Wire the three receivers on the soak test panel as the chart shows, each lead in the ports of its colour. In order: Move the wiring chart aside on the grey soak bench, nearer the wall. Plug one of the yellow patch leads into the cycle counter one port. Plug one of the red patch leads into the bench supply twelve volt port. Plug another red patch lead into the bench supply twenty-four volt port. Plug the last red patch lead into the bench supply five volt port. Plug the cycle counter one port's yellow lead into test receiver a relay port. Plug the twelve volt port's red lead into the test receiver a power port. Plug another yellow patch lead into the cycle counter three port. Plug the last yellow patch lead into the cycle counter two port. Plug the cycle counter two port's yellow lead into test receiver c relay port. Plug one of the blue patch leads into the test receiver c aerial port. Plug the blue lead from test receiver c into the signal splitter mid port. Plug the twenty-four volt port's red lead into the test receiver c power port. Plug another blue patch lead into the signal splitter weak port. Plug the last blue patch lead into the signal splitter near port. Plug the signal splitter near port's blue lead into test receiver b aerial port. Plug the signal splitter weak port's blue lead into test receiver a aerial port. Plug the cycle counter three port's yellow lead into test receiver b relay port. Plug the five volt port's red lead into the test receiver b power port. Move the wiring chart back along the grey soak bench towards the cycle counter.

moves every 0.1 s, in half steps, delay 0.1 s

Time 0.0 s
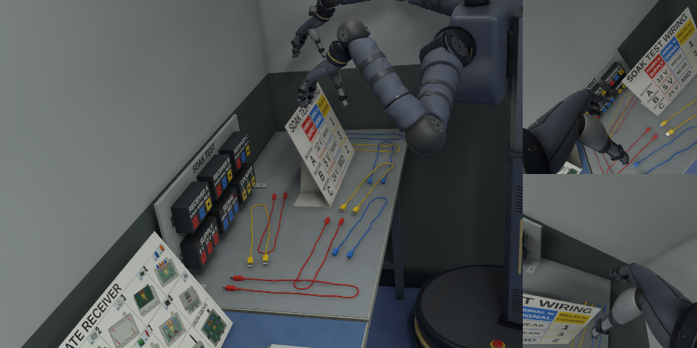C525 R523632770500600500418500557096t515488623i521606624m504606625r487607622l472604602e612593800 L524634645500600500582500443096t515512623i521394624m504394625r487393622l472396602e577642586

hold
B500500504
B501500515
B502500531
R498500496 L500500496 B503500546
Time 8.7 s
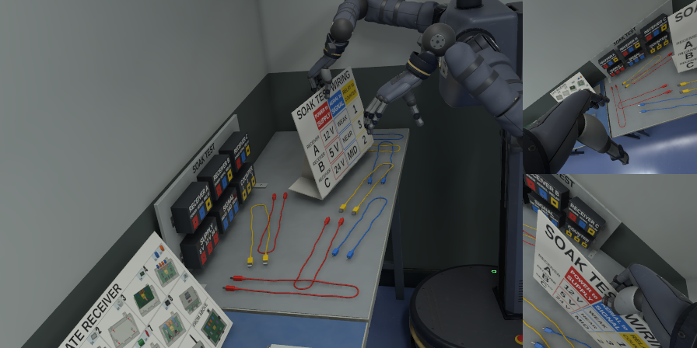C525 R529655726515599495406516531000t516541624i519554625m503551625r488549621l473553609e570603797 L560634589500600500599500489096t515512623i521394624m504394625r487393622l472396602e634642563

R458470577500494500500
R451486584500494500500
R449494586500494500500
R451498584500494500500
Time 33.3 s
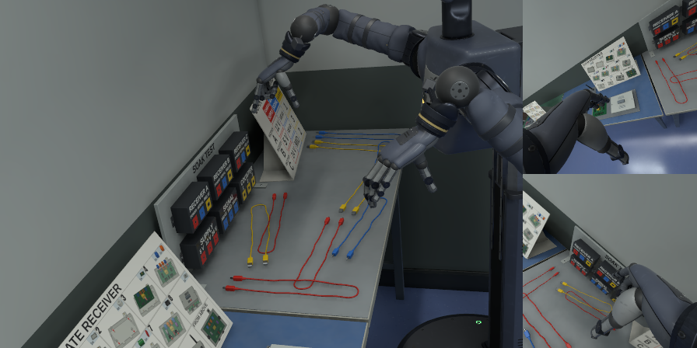C525 R489632645499599486400500507072t515488623i515606624m506543574r490540566l478539560e537596728 L545634505500600500600500504096t515512623i521394624m504394625r487393622l472396602e623642490

R500500498 B500500456
L502500498 B500500463
B500500470
B500500478
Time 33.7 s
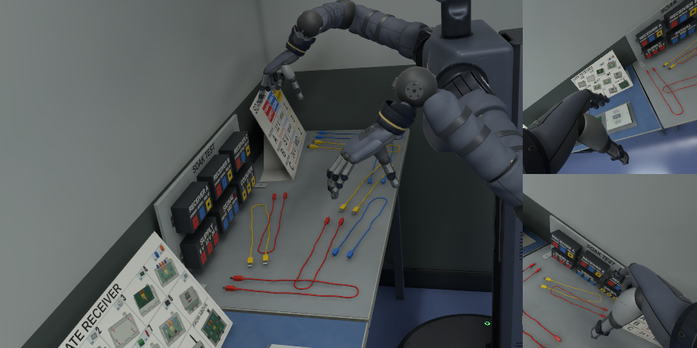C525 R494632664497599486402500521072t515488623i515606624m506543574r490540566l478539560e552596738 L529634518500600500599500489096t515512623i521394624m504394625r487393622l472396602e605642491

R500498498 B500500486
L502500498
R500500498
hold
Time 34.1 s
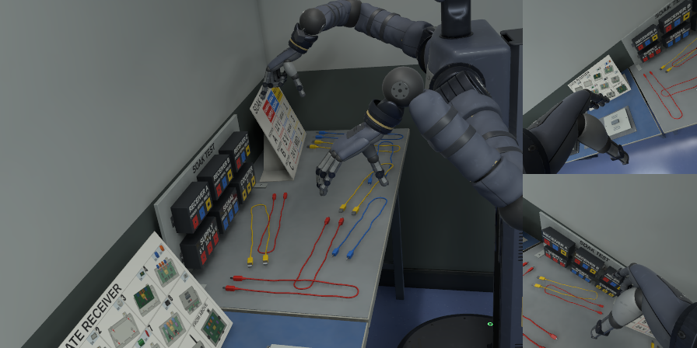C525 R495632669497599486403500525072t515488623i515606624m506543574r490540566l478539560e557596741 L525634521500600500599500486096t515512623i521394624m504394625r487393622l472396602e599642492

hold
hold
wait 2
R501500496496500499500
R504502489491502495500
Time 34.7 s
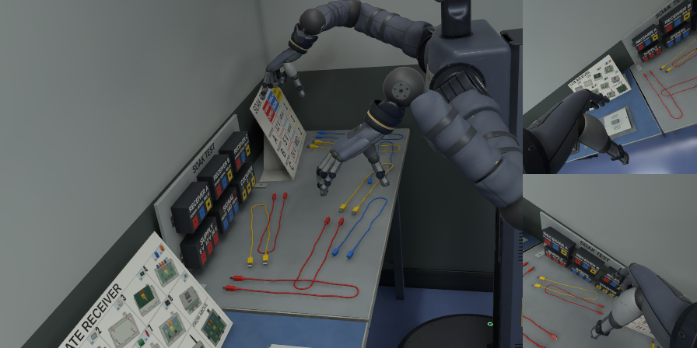C525 R495632669497599486403500525072t515488623i515606624m506543574r490540566l478539560e557596741 L525634520500600500599500486096t515512623i521394624m504394625r487393622l472396602e599642492

R509504480484506493500
R511506472478508490500e500500502
R516506463469508487500e502496500
R521504456462512482500e500502500
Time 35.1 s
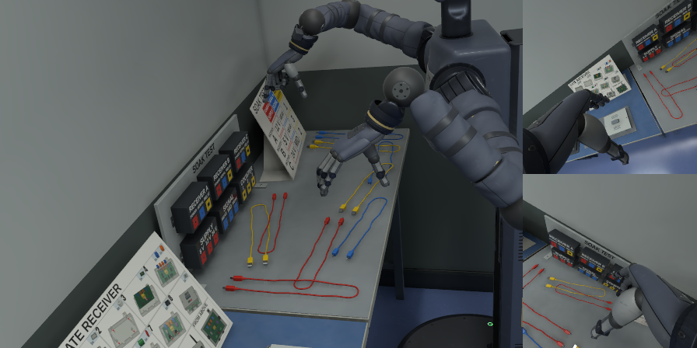C525 R497633664501597476404508527072t515488623i515606624m506543574r490540566l478539560e557596741 L525634520500600500599500486096t515512623i521394624m504394625r487393622l472396602e599642492

R524500449457516475500e496508499
R526496443452518470500e496508499
R528488438447522465500e498508502
R531480434442528459500e496512501
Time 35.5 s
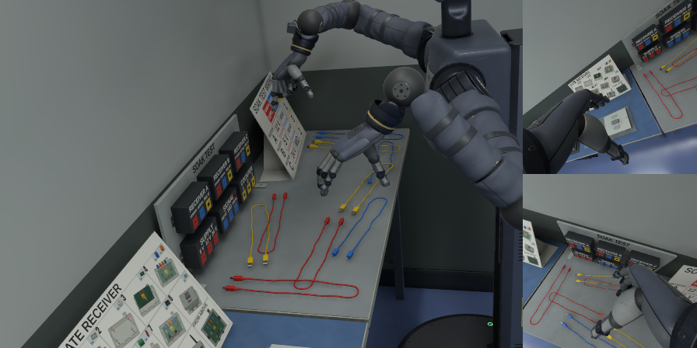C525 R502632652512584447411533532072t515488623i515606624m506543574r490540566l478539560e556597741 L525634520500600500599500486096t515512623i521394624m504394625r487393622l472396602e599642492

R531470432439532452500e498508502
R529460432435534444500e496510499
R525448437434538437500e496512499
R518438442433540429500e496514501
